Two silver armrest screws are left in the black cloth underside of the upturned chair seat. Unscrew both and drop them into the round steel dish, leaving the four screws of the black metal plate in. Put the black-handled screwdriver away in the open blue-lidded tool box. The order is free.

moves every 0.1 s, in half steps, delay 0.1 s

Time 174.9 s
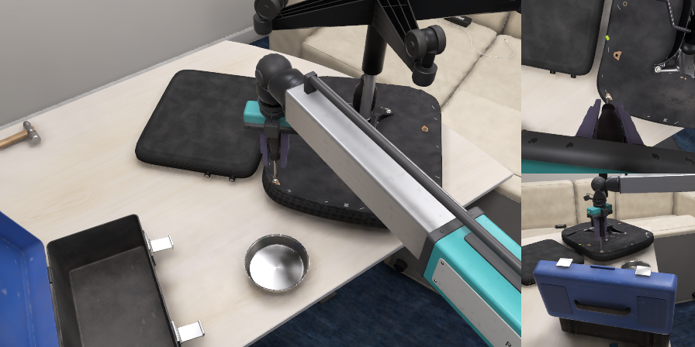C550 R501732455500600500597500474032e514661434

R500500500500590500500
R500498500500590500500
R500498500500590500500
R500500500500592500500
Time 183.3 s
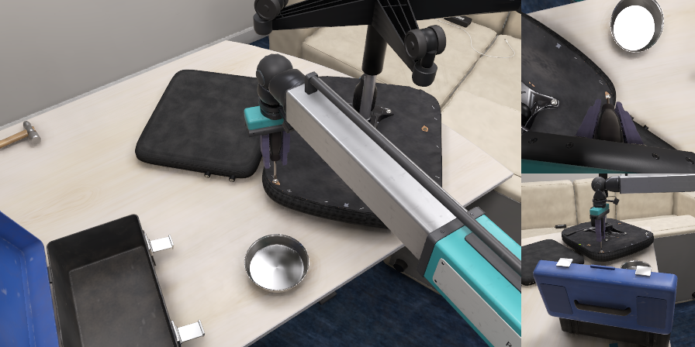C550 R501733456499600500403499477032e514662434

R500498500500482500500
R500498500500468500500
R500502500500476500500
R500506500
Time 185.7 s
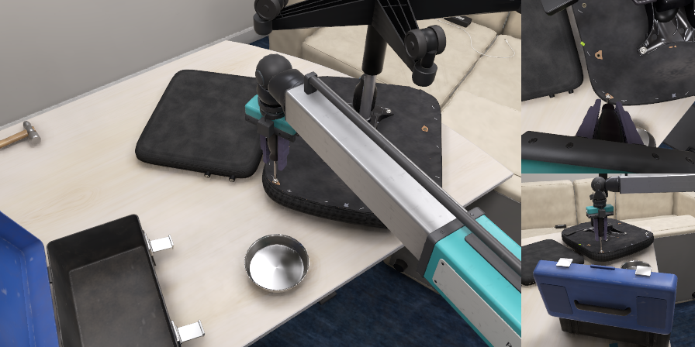C550 R501732455500600500587500451032e514662434

R500506500500408500500
R500506500500408500500
R500504500500432500500
R500498500500466500500
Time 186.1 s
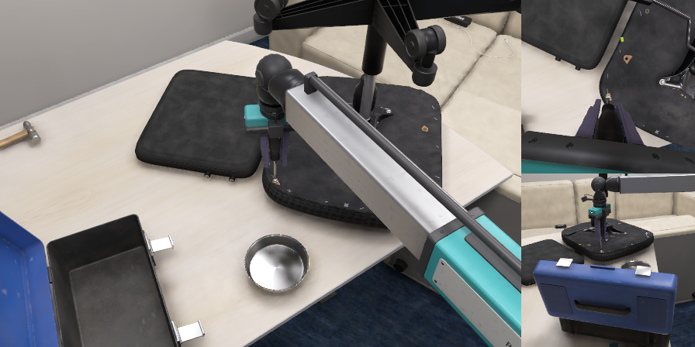C550 R501732455500600500599500515032e514662434

R500496500500514500500
R500496500500558500500
R500498500500584500500
R500500500500590500500
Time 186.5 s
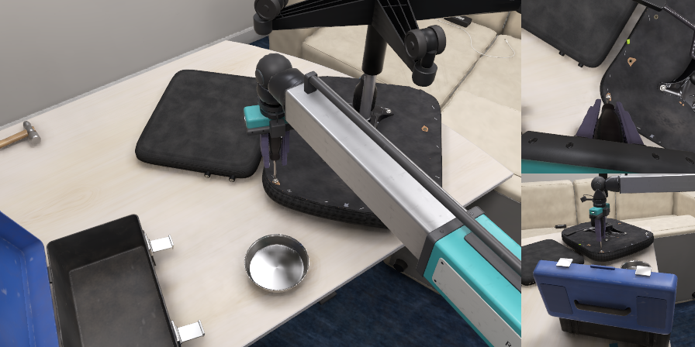C550 R501732455500600500600500510032e514661434

R500500500500590500500
R500500500500590500500
R500500500500592500500
R500500500498592500500
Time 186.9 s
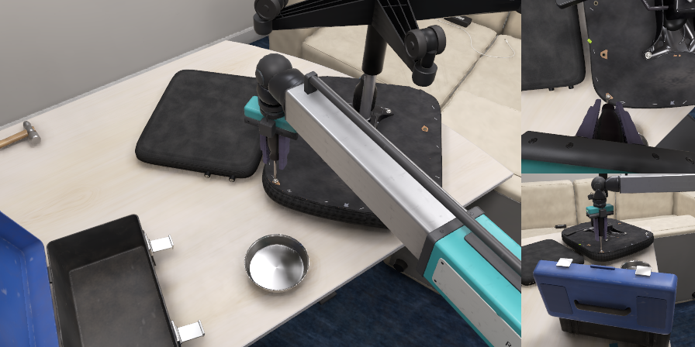C550 R501732455500600500585500447032e514661434

R500498500498592500500
R500498502500592500500
R500500500500592500500
R500500500500590500500
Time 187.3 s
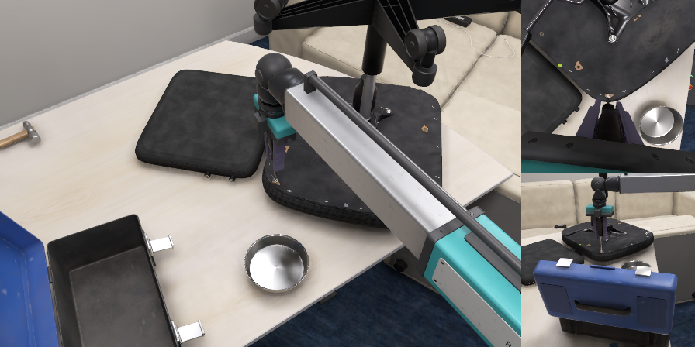C550 R501732455500600500541500409032e514661434

R500500500500590500500
R500500500500592500500
R500500500500592500500
R500500500498592500500
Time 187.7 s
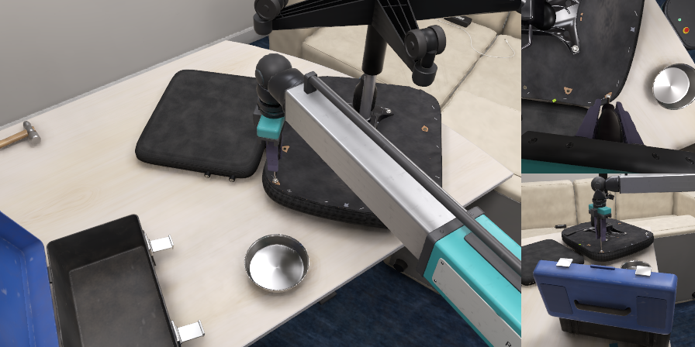C550 R501732456500600500468500405032e514661434

R500498500498592500500
R500498500500592500500
R500500500500590500500
R500502500500574500500
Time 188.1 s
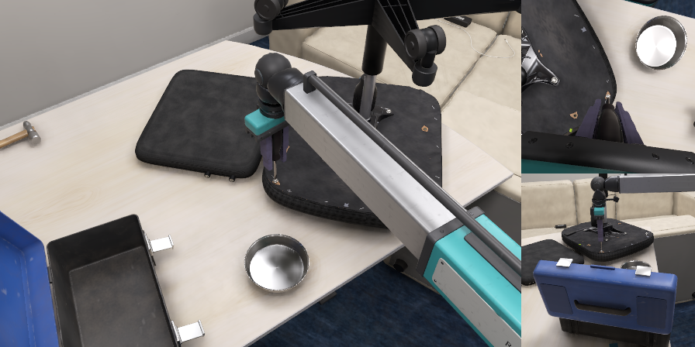C550 R501732456500600500416500446032e514661434

R502504500500540500500
R502506500
hold
hold
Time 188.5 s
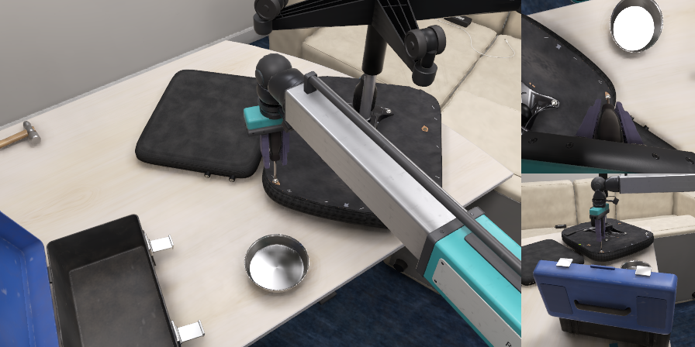C550 R501732455500600500403500477032e514662434

hold
hold
R500508500500494500500
R500508500500462500500
R500508502500428500500
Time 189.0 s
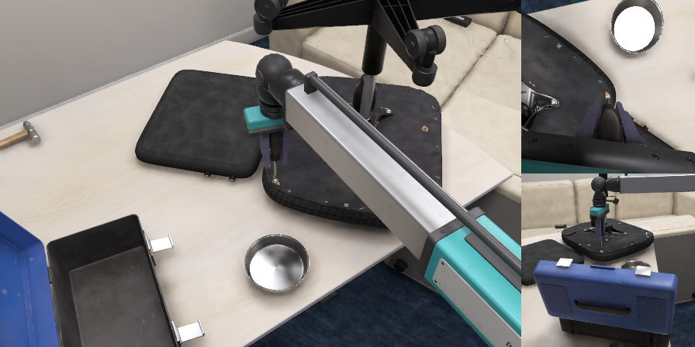C550 R501732455500600500404500473032e514662434

R500508502500410500500
R500508500500408500500
R498508500500406500500
R498506500500406498500
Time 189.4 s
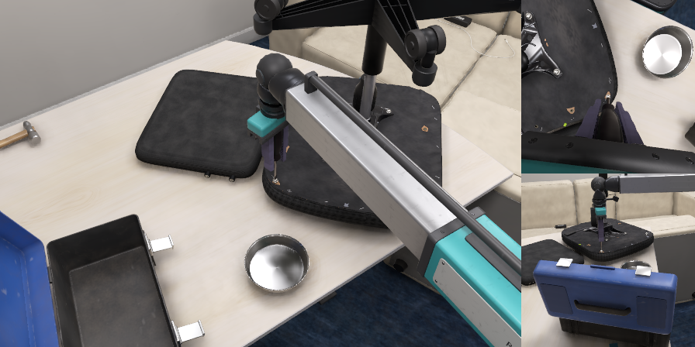C550 R501732455499600500437499422032e514662434

R498508500500406500500
R500506500500406500500
R500508500500406500500
R500506500500406500500
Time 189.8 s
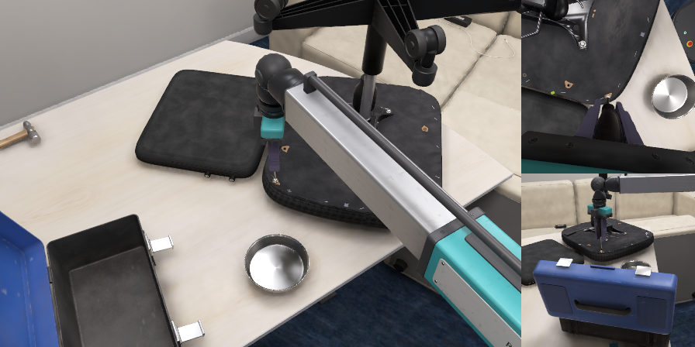C550 R501732455500600500499500400032e514662434

R498506500500406500500
R498506500500406502500
R498506500500406502500
R500506500500406500500
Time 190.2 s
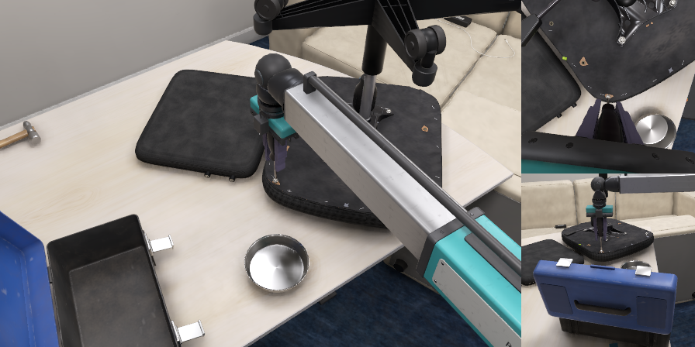C550 R501732455500600500561500421032e513662434

R500506500500406500500
R500506500500406500500
R500506498500406500500
R500506498500406500500
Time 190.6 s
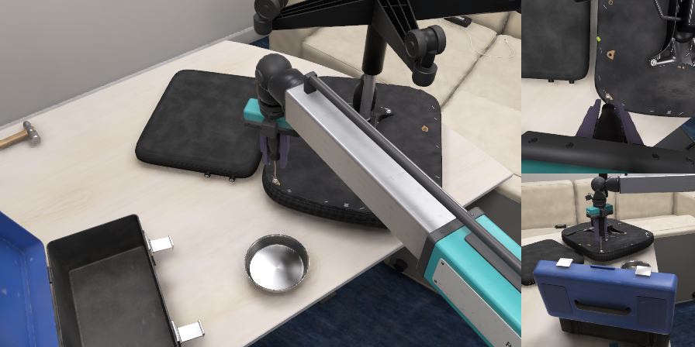C550 R501732456500600500597500476032e514662434

R500506498498410500500
R500502498498436500500
R500498500498474500500
R500496500500522500500
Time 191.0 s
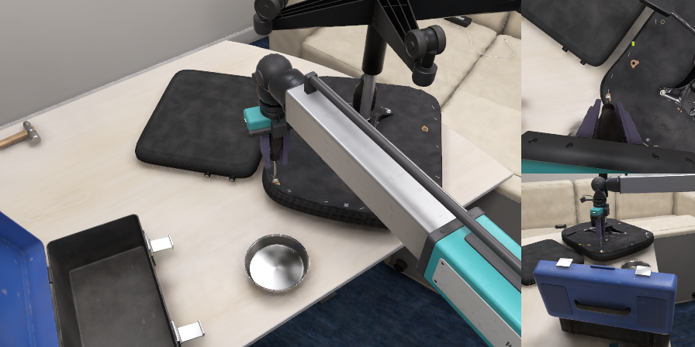C550 R501732455500600500596500528032e514662434

R498496500500564500500
R498498500500586500500
R500500500500592500500
R500500500500592500500
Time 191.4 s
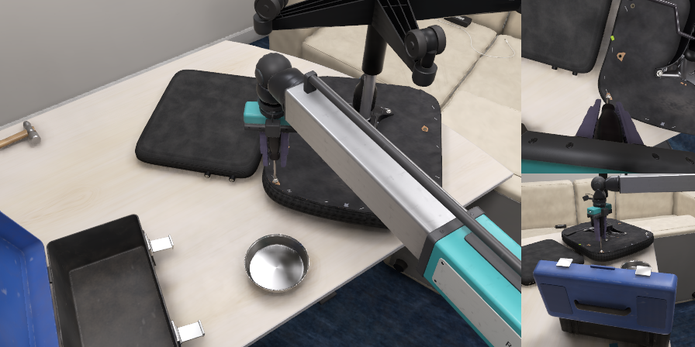C550 R501732455500600500598500482032e514661434

R500498500500592500500
R500498500500592500500
R500500500500592500500
R500500500500592500500
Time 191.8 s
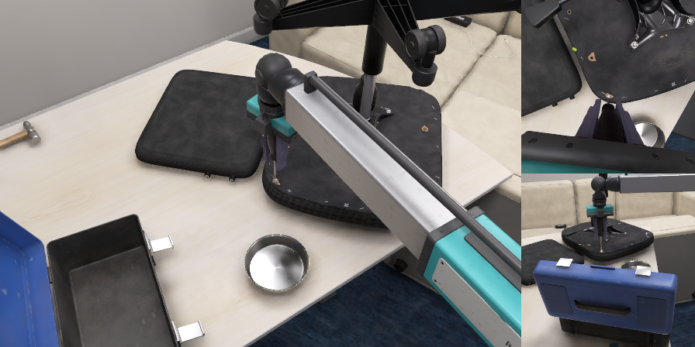C550 R501732455500600500566500424032e514661434

R500500500500592500500
R500500500498590500500
R500500500498590500500
R500500502500592500500
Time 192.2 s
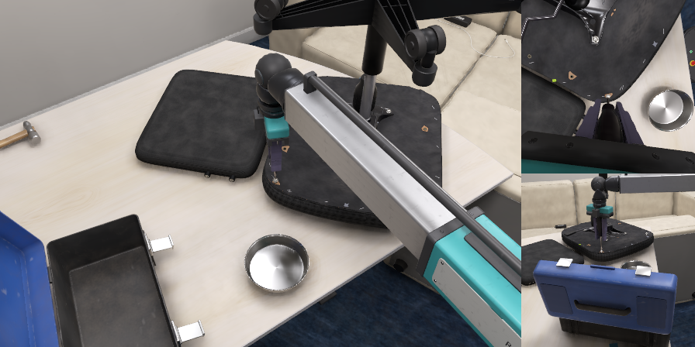C550 R501732455500600500505500400032e514661434

R500500500500592500500
R500498500500592500500
R502498500500592500500
R502500500500592500500
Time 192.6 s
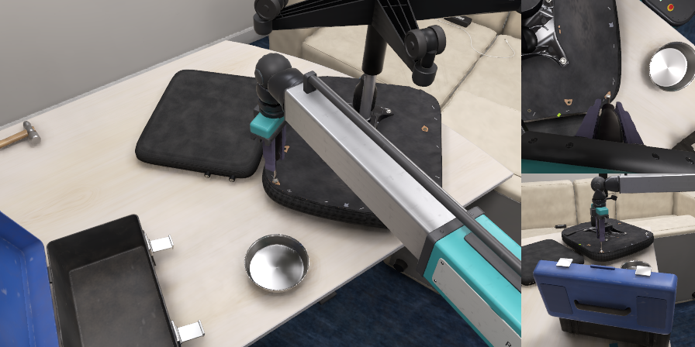C550 R501732456500600500442500419032e514661434

R500500500500592500500
R500500500500592500500
R500502500500568500500
R500506500500532500500
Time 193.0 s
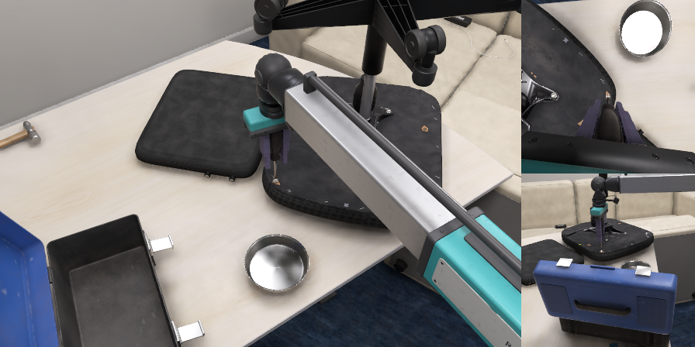C550 R501732456500600500404500471032e514661434

hold
R500506500
hold
hold
hold
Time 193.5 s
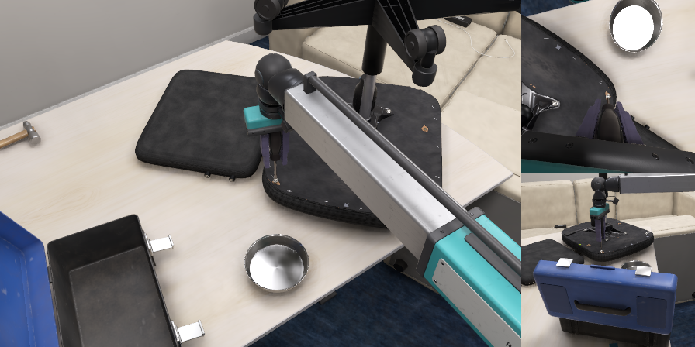C550 R501732456500600500402500479032e514662434

R500508500500494500500
R500508500500462500500
R498508500500428500500
R498508500498410500500
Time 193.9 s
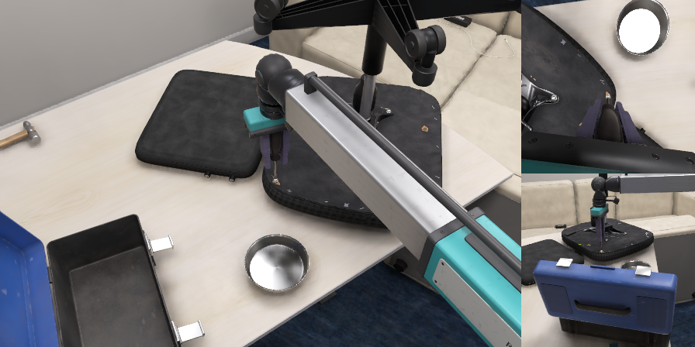C550 R501732455500600501408500462032e514662434

R498508500498406500500
R498508500500406500500
R498508500500406500500
R498508500500406500500
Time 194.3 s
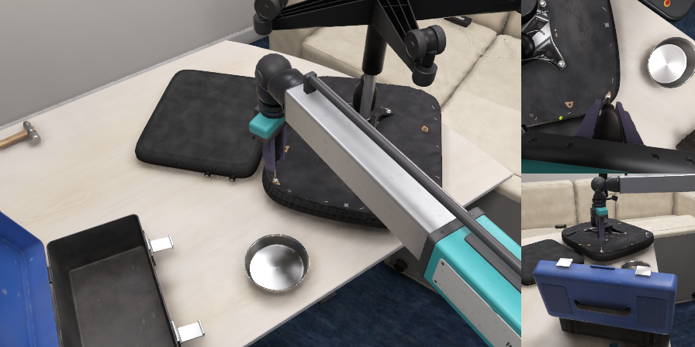C550 R501732456500600500444500417032e514662434

R500508500500406500500
R500508500500406500500
R500508500498406500500
R500508500498406500500
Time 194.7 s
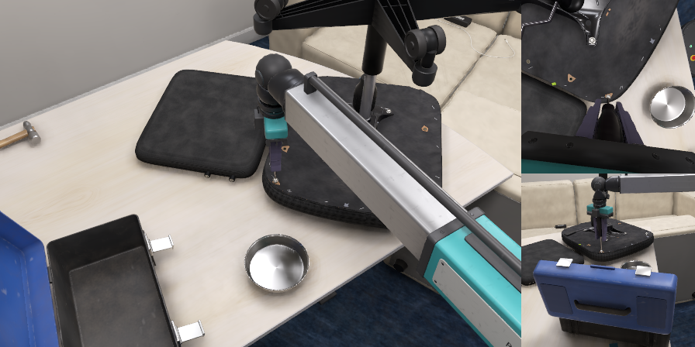C550 R501732455500600500515500401032e514662434

R500508498500406500500
R500508498500406500500
R500508498500406500500
R500508500500406500500
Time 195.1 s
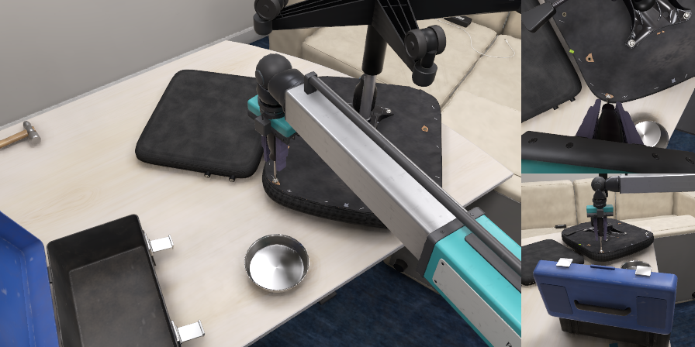C550 R501732455500600500573500432032e514662434

R500508500500406500500
R500508500498406500500
R500508500500406500500
R500506500500408500500
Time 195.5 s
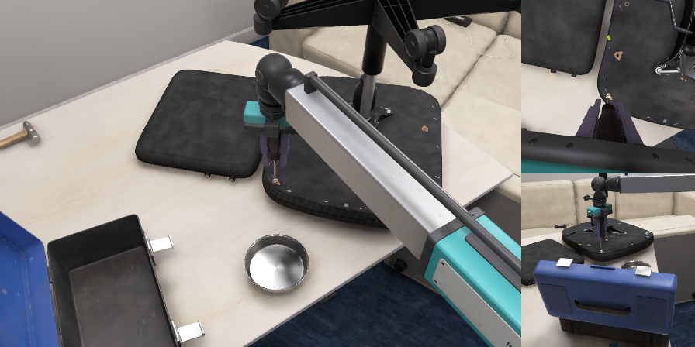C550 R501732455500600500600500492032e514662434

R500502500500436500500
R500498500
R500496500500522500500
R500496500500564500500
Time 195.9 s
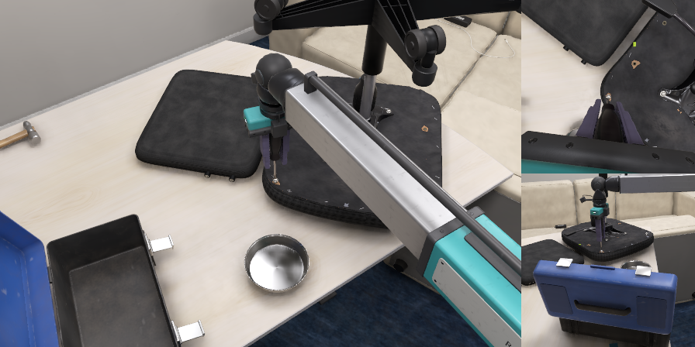C550 R501732455500600500596500526032e514661434

R500498500500586500500
R500500500500592500500
R500500500500592500500
R500498502500592500500
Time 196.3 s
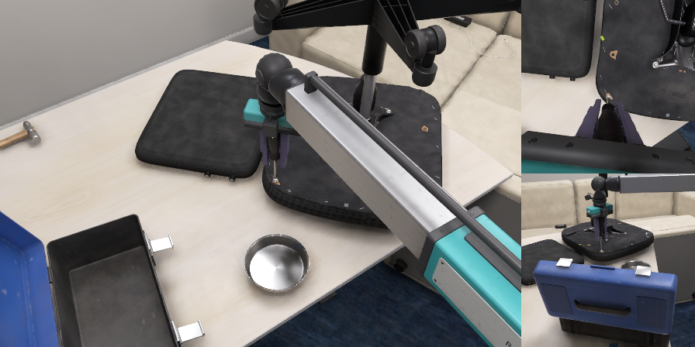C550 R501732455500600500594500466032e514661434

R500500502500592500500
R500500500498592500500
R500500500498592500500
R500498500500592500500
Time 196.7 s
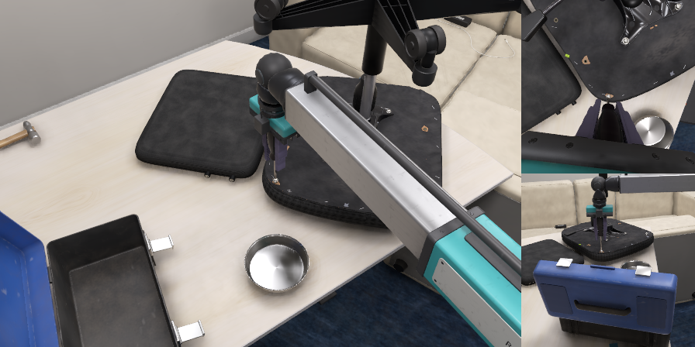C550 R501732455500600500552500415032e514661434

R500500500500592498500
R500500500500592500500
R500500500500592500500
R500498500500592500500
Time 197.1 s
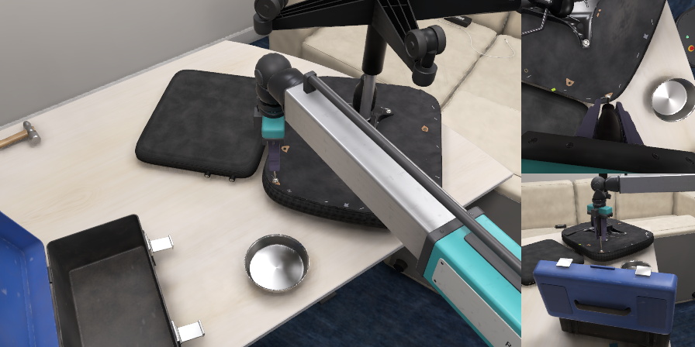C550 R501732456500600500488500401032e514661434

R500498500500592500500
R500500500500592500500
R500500500500592500500
R500500500500592500500
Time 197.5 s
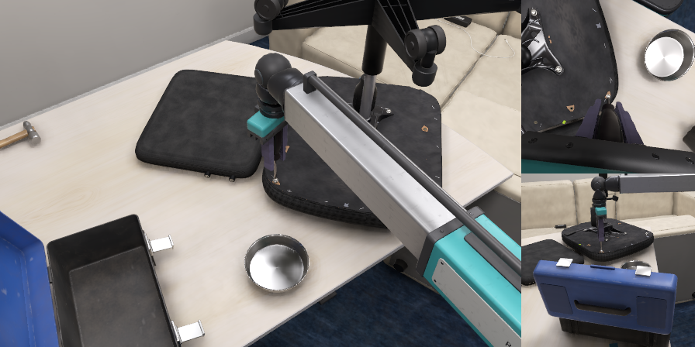C550 R501732456500600500429500430032e514661434

R500500500500592502500
R500502500500568502500
R502506500500532500500
hold
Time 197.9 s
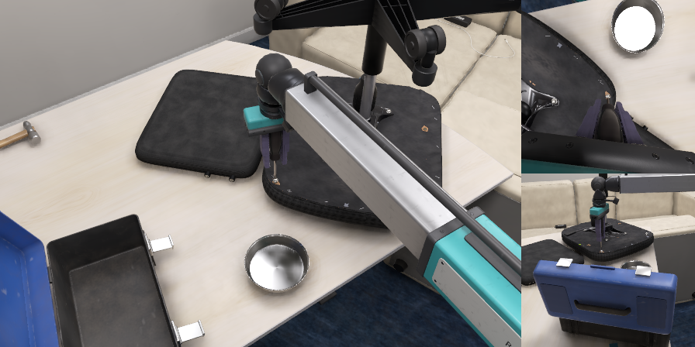C550 R501732456500600500402500478032e514661434

hold
R502506500498500500500
R502508500498494500500
R500508500500462500500
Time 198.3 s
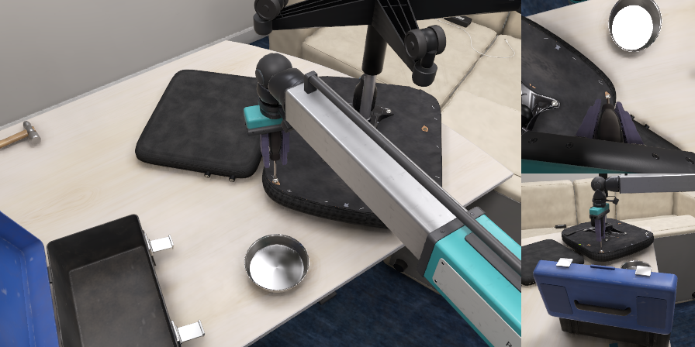C550 R501732456500600500402500479032e514661434

R500508498500428498500
R500508500500410498500
R500508500500406500500
R500508500500406500500
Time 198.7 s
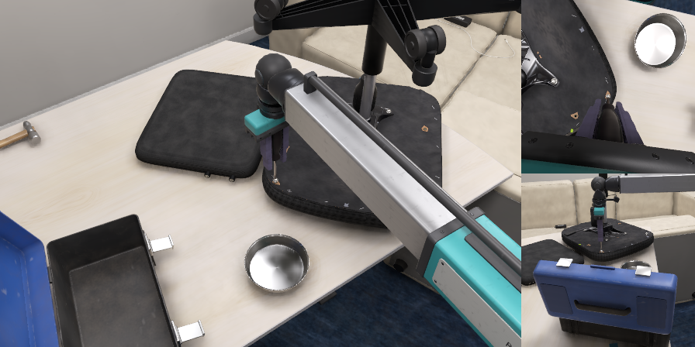C550 R501732456500600500424500435032e514661434

R500508500500406500500
R500508500500404498500
R500508500500404498500
R500508500500406500500
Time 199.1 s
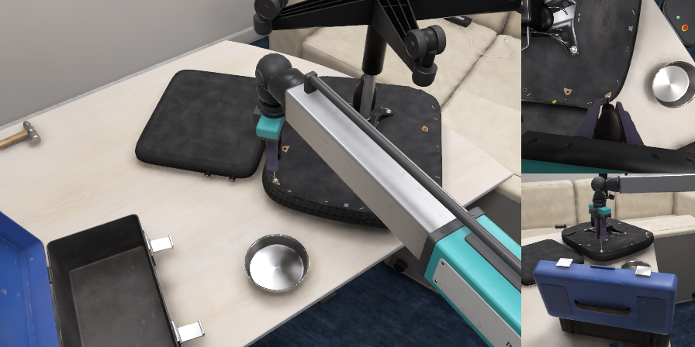C550 R501732455500600500473500404032e514661434

R502508500500406500500
R500508500500406500500
R500506500500406498500
R500508500500406500500
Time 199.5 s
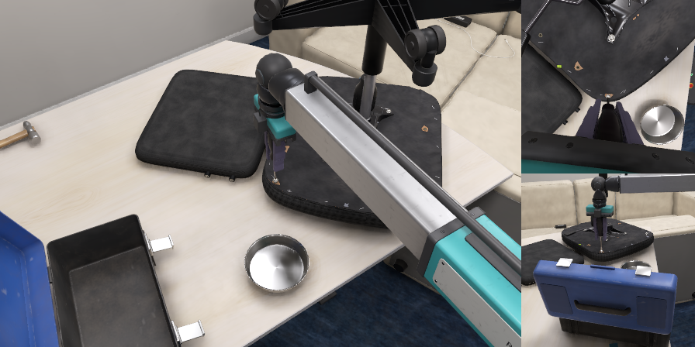C550 R501732455500600500539500408032e514661434

R502506500500406500500
R502506500500406500500
R500508500500406500500
R500506500500406500500
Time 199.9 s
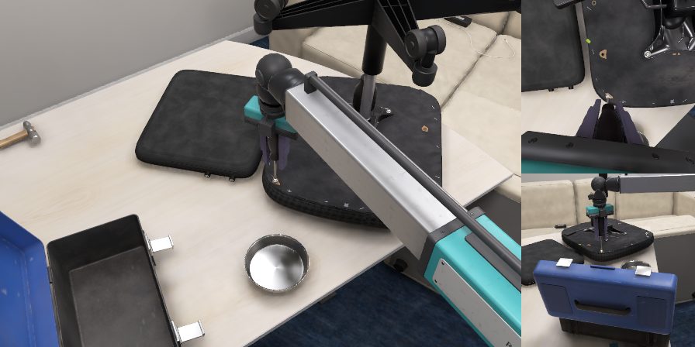C550 R501732455500600500592500460032e514661434

R500506500500406500500
R500506500500408500500
R500502500500438500500
R500498500
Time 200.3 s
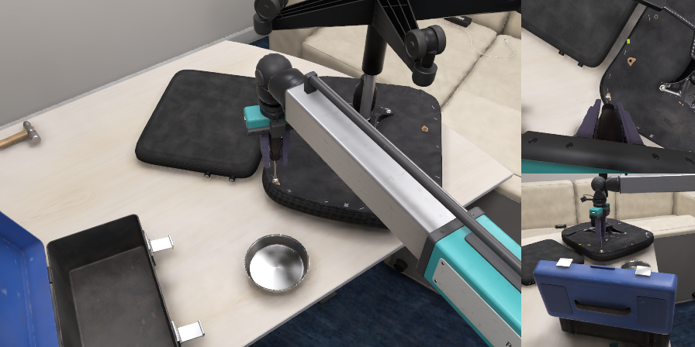C550 R501732455500600500597500524032e514661434

R498496502500524500500
R498496502500564500500
R500498500500586500500
R500498500500592500500
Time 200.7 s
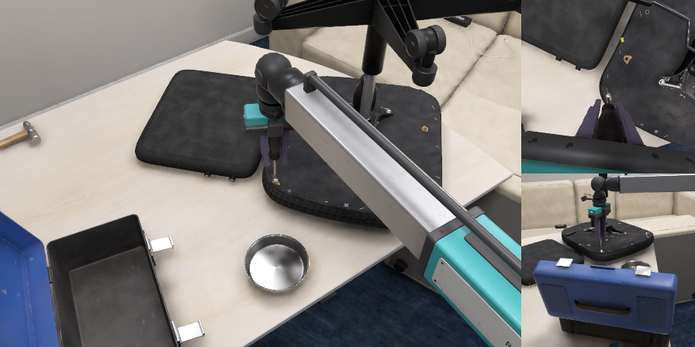C550 R501732455500600500600500499032e514661434

R500500500500592500500
R500500500500590500500
R500500500500590500500
R500498500500592500500
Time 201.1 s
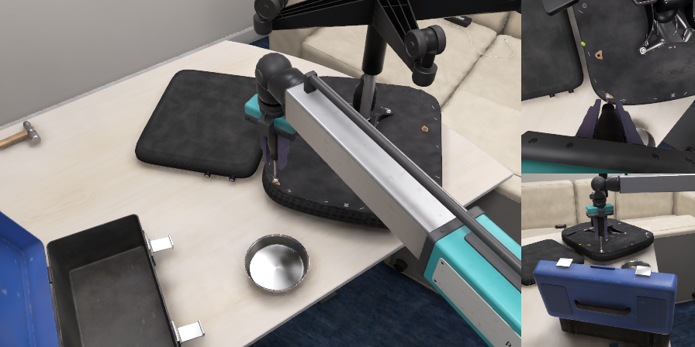C550 R501732455500600500578500437032e514661434

R500498500500592500500
R500500500500592500500
R500500502500592500500
R500500502500592500500
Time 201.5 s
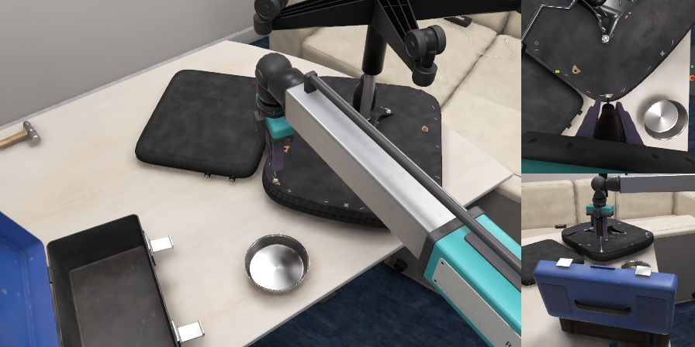C550 R501732455500600500522500402032e514661434

R500500500498592500500
R500500500498590500500
R502500500500590500500
R502498500500592500500
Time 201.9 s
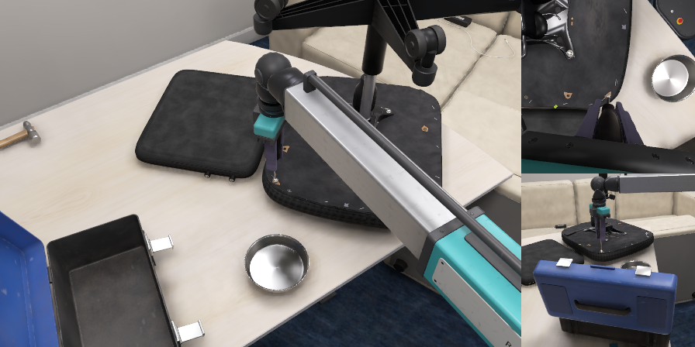C550 R501732456500600500457500410032e514661434

R500498500500592500500
R500500500500592500500
R500500500500592500500
R500502500500568500500
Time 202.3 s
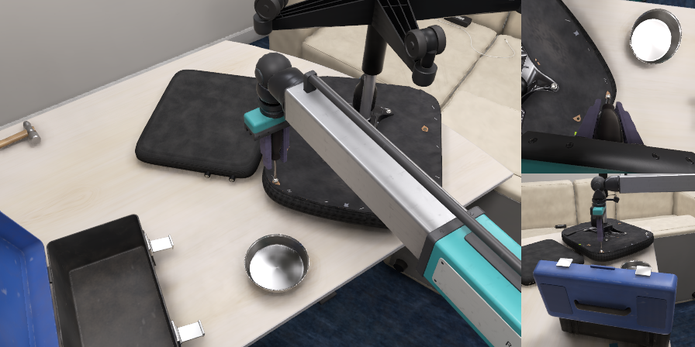C550 R501732456500600500414500449032e514661434

R500504500500532500500
R500506500
hold
hold
R500502500
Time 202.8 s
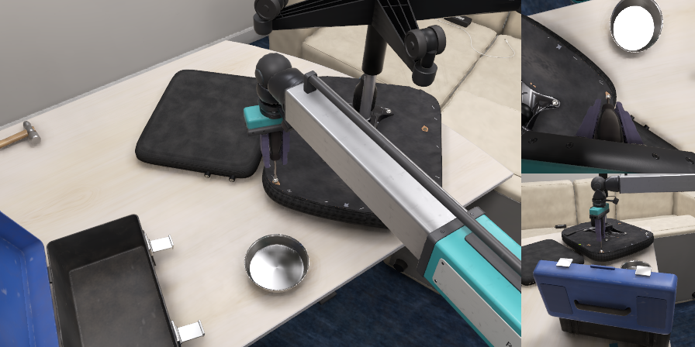C550 R501732456500600500402500478032e514661434

R500498498500506500500
R500496498500536500500
R500496500500570500500
R500498500500588500500
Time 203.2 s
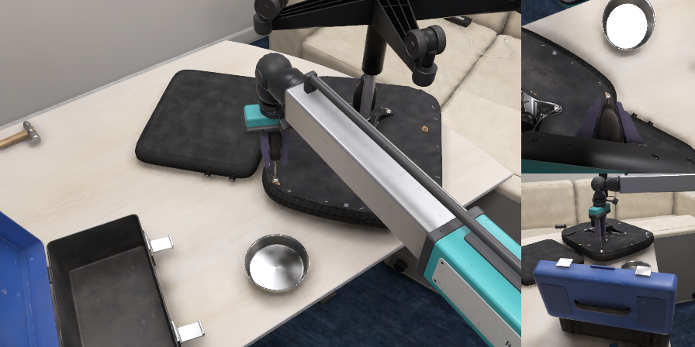C550 R501732455500600500400500495032e514661434

R500500500500592500500
R500500500500592502500
R500500500500586502500
R500504500500556500500
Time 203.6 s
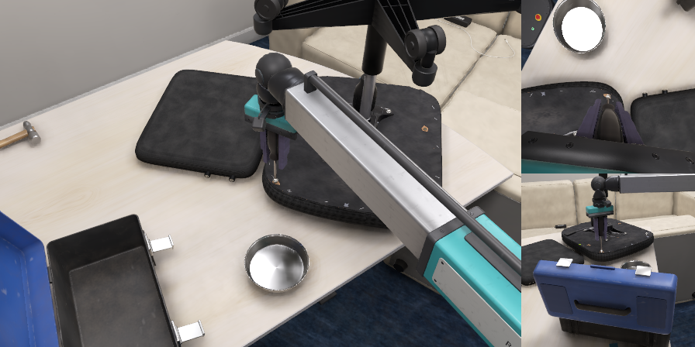C550 R501732455500600500419500558032e514661434

R500506500
R500506500
R500506500500500500500
hold
hold
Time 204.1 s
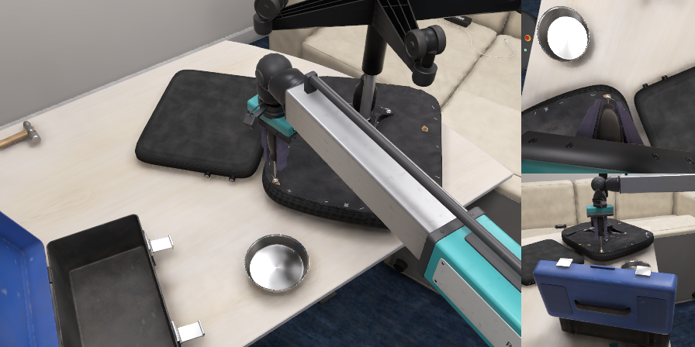C550 R501732455500600500430500571032e514661434

hold
R500508500500492500500
R500508500500462500500
R498508500500428500500
R498506502500410500500
